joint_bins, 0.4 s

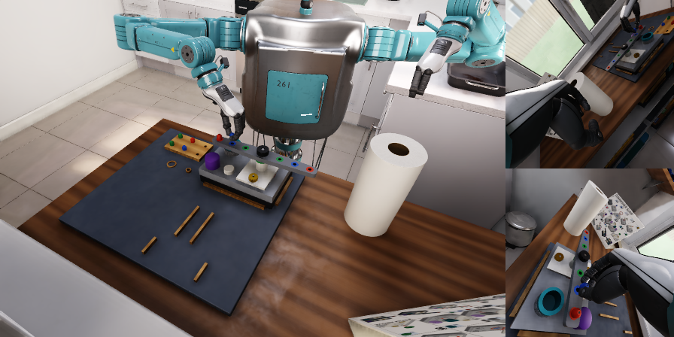R joints 112 62 -95 126 91 -56 15, 426 -164 169, 0 0 -100, 62 78 0, 7, tips 15 35 125, 24 57 126, 6 56 126. L joints 121 89 -71 135 109 -85 22, 330 298 280, 0 0 -100, -87 50 0, 12, tips 17 -27 106, 18 -66 108, 7 -43 74. Torso joints 308. Base. Camera 1066 -28 650, -72 -9 -68, -14 99 2

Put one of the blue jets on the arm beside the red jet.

123 128 126 129 122 132 129 0 128 128 128 128 128 128 128 128 128 128 128 128 128 128 128 128 34 128 128 128 128 128 128 128 128 128 128 128 128 128
